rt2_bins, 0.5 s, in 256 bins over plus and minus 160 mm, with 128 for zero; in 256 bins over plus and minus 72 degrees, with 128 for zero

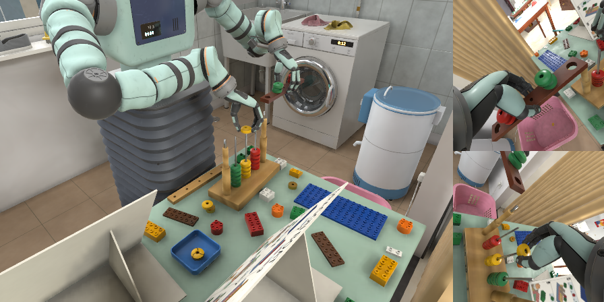R 396 -1 914, 8 -7 -99, 77 63 2, 24, tips 13 21 104, 20 57 105, 5 57 105. L 376 222 951, -2 -13 -99, -100 -2 3, 24, tips 12 -20 104, 20 -57 105, 5 -57 105. Base. Camera 832 -581 1320, -55 63 -55, 76 65 -3

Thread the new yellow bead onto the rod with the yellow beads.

0 127 128 95 114 109 128 227 128 128 128 128 128 128 128 128 128 128 128 128 128 128 128 225 128 128 128 128 128 128 128 128 128 128 128 128
